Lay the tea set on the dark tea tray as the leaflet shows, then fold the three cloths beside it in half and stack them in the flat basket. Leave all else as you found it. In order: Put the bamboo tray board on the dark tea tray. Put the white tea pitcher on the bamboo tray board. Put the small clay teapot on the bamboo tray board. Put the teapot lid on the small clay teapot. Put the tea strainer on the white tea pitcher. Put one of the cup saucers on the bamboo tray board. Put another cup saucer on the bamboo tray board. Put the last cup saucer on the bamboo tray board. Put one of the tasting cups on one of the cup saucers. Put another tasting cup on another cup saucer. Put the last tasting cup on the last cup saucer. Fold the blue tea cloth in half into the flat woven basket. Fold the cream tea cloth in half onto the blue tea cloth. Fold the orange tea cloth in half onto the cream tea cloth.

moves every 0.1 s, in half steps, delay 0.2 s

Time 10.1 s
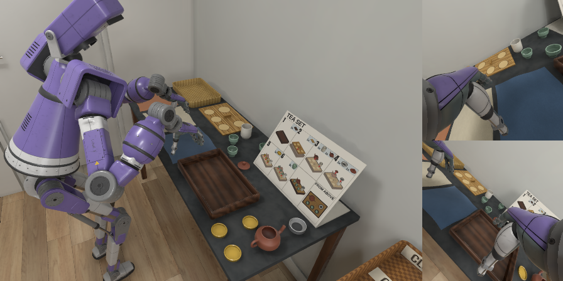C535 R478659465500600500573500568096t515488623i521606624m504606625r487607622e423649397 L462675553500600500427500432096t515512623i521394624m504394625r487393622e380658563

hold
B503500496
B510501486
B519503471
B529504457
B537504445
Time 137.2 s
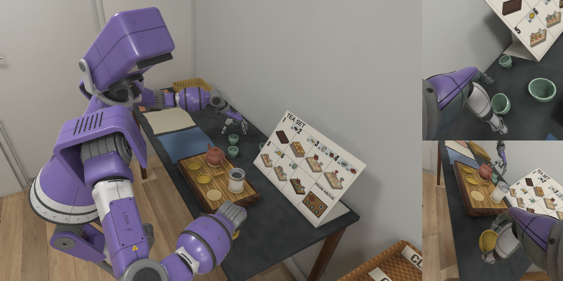C535 R521694399500600500528500596053t515511624i524579625m506580625r490542556e470638318 L534696548500600500401500488096t515512623i524395625m506394625r490460566e437647536

R481500565500482500500
R482500566500480500500
R482500566500480500500
R481500565500482500500
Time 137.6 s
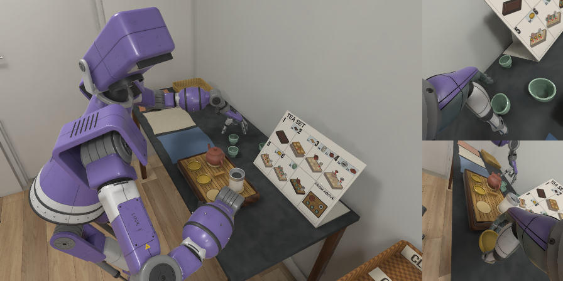C535 R517694411500600500516500599053t515511624i524579625m506580625r490542556e474644325 L534696548500600500401500488096t515512623i524395625m506394625r490460566e437647536

R479500565502482500500
R481498565502482500500
R481498565500482500500
R481500565500480500500
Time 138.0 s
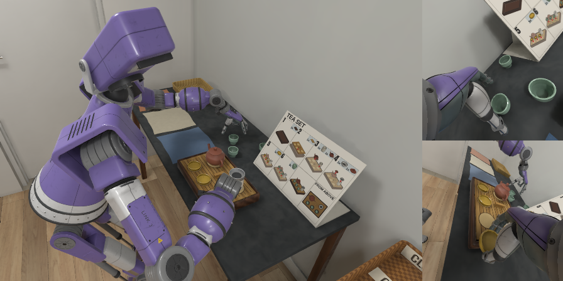C535 R513694425500600500502500600053t515511624i524579625m506580625r490542556e480651335 L534696548500600500401500488096t515512623i524395625m506394625r490460566e437647536

R484500560500482500500
R484504553500486500500
R487512540500490500500
R493518522502494500500
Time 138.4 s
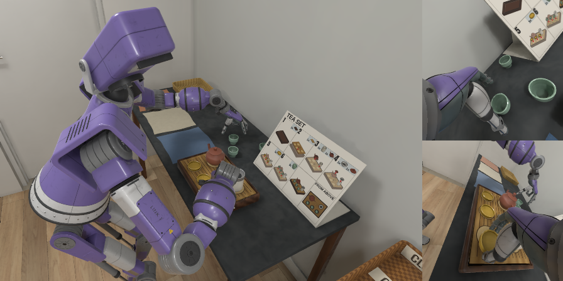C535 R509694439500600500488500599053t515511624i524579625m506580625r490542556e486656347 L534696548500600500401500488096t515512623i524395625m506394625r490460566e437647536

R498516509502496500500
R500514500
hold
hold
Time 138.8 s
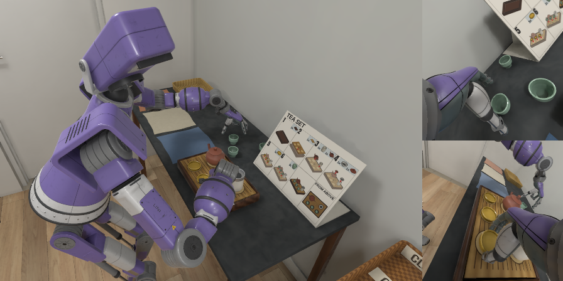C535 R508698443500600500484500599053t515511624i524579625m506580625r490542556e486658353 L534696548500600500401500488096t515512623i524395625m506394625r490460566e437647536

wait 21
Rt499513499i500495500r500501500
hold
hold
hold
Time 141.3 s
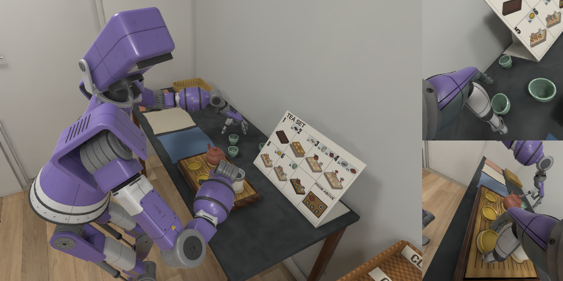C535 R508698443500600500484500599053t515511624i524579625m506580625r490542556e486658352 L534696548500600500401500488096t515512623i524395625m506394625r490460566e437647536

R498500500
R497502503
R495504503t502513499
R494506501
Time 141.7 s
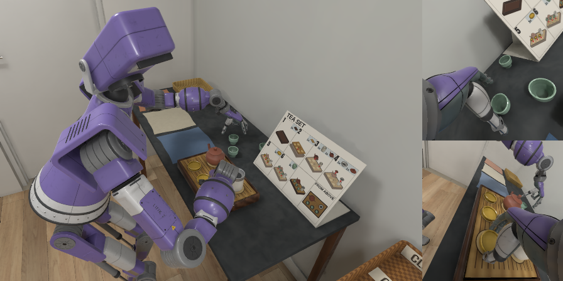C535 R508698443500600500484500599053t514511624i524578626m506580625r490543556e486658353 L534696548500600500401500488096t515512623i524395625m506394625r490460566e437647536

R496506501
R500508500
R500508500
R500506500
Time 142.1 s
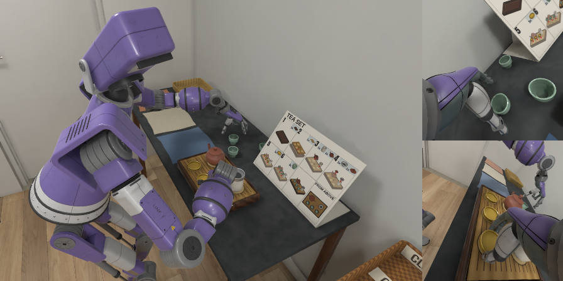C535 R507699444500600500484500599053t515511625i524579626m506580625r490543556e486659353 L534696548500600500401500488096t515512623i524395625m506394625r490460566e437647536

R500500500
hold
hold
hold
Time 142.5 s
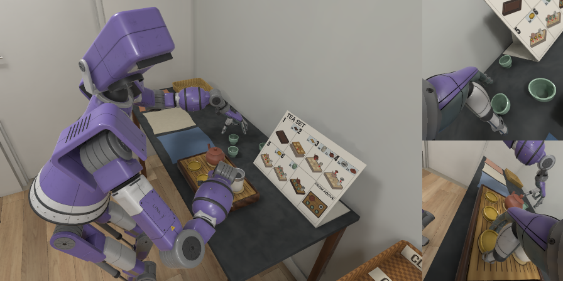C535 R507699444500600500484500599053t515511625i524578626m506580625r490543556e486659353 L534696548500600500401500488096t515512623i524395625m506394625r490460566e437647536

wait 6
Rt500508500i499497500m500496500 Lt500492501i500504501m500504500
R500500498498500500500t500502500i500499500m500499500 Lt500486501i500510501m500510500
Rt500499500i500501500m500501500 Lt500486501i500511500m500512500
Rt500499500i500501500m500501500 Lt500494500m500511500
Rt500498500i500502500m500502500 Lt500497500i500501499m500505500
